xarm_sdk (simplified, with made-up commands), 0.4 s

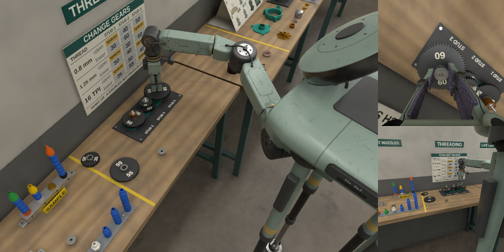R 844 43 87, 0 0 -100, -81 59 -1, 29. Base. Camera -24 648 1015, 48 -44 -76, -68 -73 0
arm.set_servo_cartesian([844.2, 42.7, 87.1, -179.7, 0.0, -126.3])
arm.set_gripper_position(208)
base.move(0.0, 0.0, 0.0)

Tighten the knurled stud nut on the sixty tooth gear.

arm.set_servo_cartesian([842.7, 42.6, 87.1, -179.6, 0.1, -126.2])
arm.set_gripper_position(335)
base.move(-0.2, 0.1, 0.0)
